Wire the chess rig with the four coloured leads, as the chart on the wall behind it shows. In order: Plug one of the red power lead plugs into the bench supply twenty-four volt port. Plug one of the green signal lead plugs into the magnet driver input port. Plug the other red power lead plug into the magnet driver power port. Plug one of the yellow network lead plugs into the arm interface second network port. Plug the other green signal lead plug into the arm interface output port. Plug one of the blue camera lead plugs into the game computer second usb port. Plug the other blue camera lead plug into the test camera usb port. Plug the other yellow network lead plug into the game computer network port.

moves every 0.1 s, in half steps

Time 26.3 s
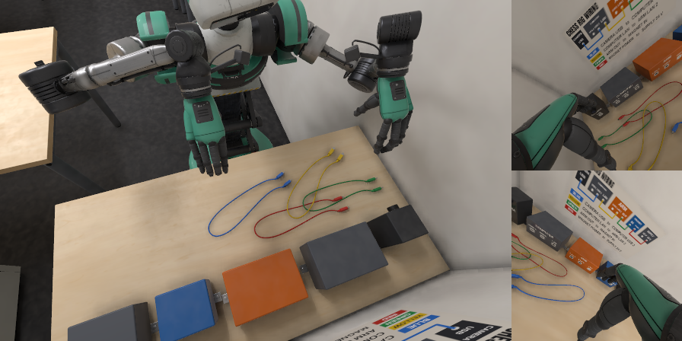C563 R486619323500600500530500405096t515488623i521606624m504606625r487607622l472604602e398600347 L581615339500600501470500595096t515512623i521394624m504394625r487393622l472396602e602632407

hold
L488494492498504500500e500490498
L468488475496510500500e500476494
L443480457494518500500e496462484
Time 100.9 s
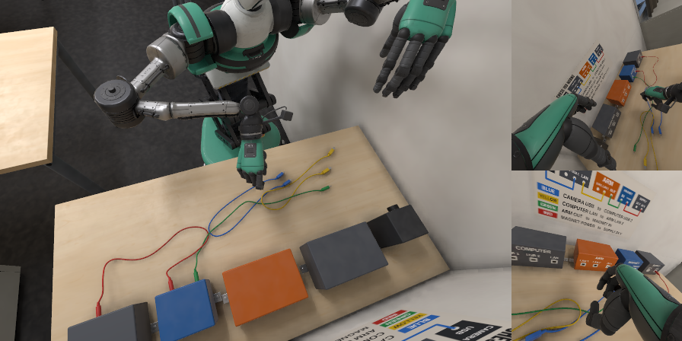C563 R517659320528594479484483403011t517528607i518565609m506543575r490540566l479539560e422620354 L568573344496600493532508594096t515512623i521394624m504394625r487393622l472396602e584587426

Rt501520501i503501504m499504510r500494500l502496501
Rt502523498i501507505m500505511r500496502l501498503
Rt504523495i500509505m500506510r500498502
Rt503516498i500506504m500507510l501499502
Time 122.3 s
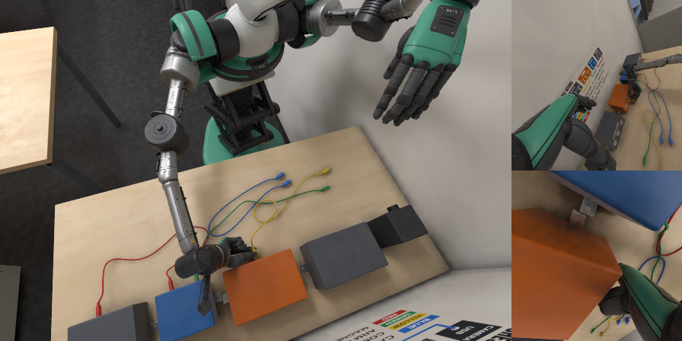C563 R513679270593531518466592518005t515555617i522574628m504576627r491533568l480533562e451632338 L566573328496600493538508592096t515512623i521394624m504394625r487393622l472396602e587587409

hold
hold
Rt503502499
R504500492498500498500t504503499
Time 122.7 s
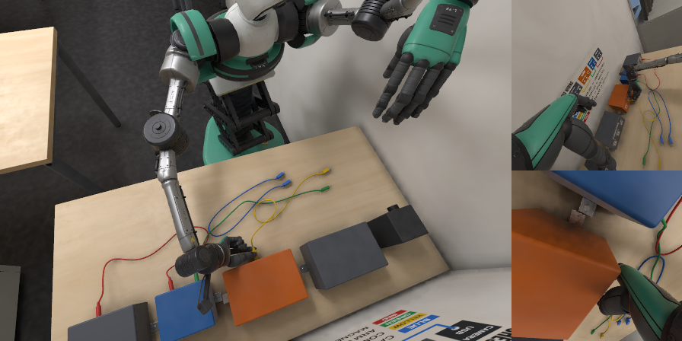C563 R513679270593532517465592517005t517555617i522574628m504575627r491533568l480533562e451632338 L566572329496600493538508592096t515512623i521394624m504394625r487393622l472396602e587587409

R502500490500500490500t505505499
R500500490500500486500t507508497
R504500490496502502500t509511495
R510498490492502518500t510513493
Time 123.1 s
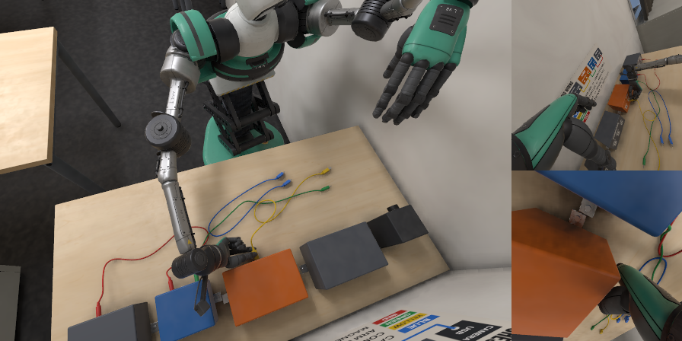C563 R513679270594529518468593518006t517553619i522573628m504575627r491533568l480533562e451633338 L566572329496600493538508592096t515512623i521394624m504394625r487393622l472396602e587587409

R510498490496502510500
R506500492504500492500
R504502492506500490500t500503497
R504502492502500498500t500504495
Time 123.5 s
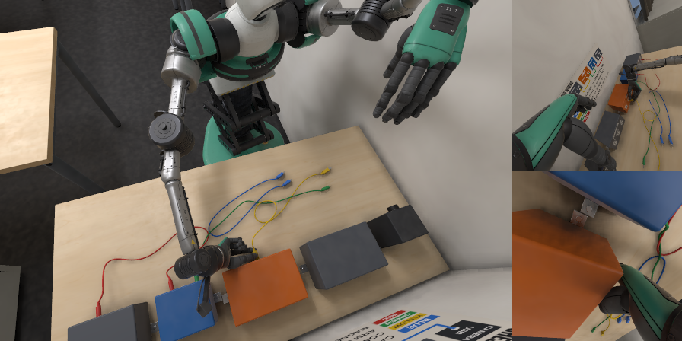C563 R513679269594531517466592519005t518554619i522574628m504575627r491533568l480533562e455632338 L566572329496600493538508592096t515512623i521394624m504394625r487393622l472396602e587587409

Rt501506493
Rt503509492
R504498494500498500500t506512492
Rt508515493
